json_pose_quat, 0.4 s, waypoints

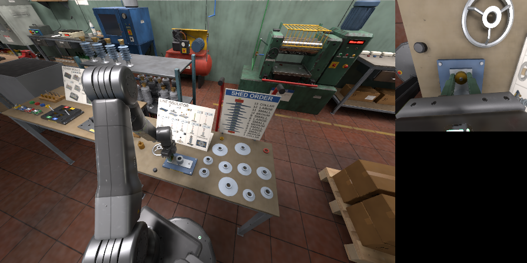R 246 -423 39, 0 0 -100, 25 -97 0, 28. Base. Head -62 45. Camera -132 -75 763, 33 -63 -71, -89 -46 0
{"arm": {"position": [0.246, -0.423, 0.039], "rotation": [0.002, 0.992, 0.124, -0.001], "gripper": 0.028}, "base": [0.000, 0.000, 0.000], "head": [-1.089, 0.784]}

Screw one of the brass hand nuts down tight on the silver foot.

{"arm": {"position": [0.247, -0.422, 0.039], "rotation": [0.001, 0.997, 0.072, -0.001], "gripper": 0.015}, "base": [0.000, 0.000, 0.001]}
